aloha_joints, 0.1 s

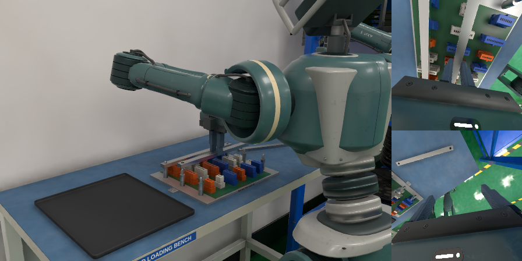R joints 120 74 -92 111 -72 112 -132, 363 -357 272, -1 0 -100, -12 -99 0, 110. L joints 102 38 -106 123 -87 77 9, 355 114 85, 0 0 -100, -96 -26 0, 18. Torso joints 335. Base. Camera -597 690 483, 85 -45 -29, -46 -89 1
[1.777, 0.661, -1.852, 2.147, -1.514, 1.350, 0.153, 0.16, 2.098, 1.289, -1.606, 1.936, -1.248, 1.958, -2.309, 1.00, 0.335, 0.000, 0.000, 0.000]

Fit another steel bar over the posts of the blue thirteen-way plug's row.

[1.773, 0.660, -1.855, 2.147, -1.520, 1.348, 0.151, 0.00, 2.098, 1.290, -1.606, 1.937, -1.248, 1.958, -2.309, 1.00, 0.335, 0.000, 0.000, 0.000]
